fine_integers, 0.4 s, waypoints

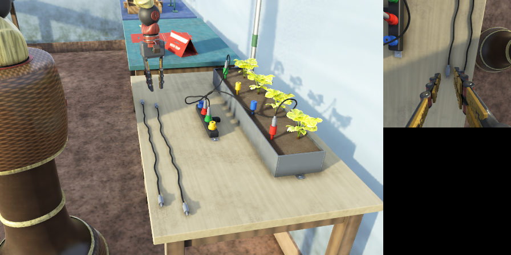R 557 -67 107, 1 -9 -100, -98 20 -3, 30. Base. Camera -36 -1260 670, 47 73 -50, 84 -54 2
55688,-6671,10749,19516,-24034,1181,3025,0,0,0

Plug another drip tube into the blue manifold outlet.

55377,-7470,4183,18438,-26286,-820,3024,-6,-2,-2
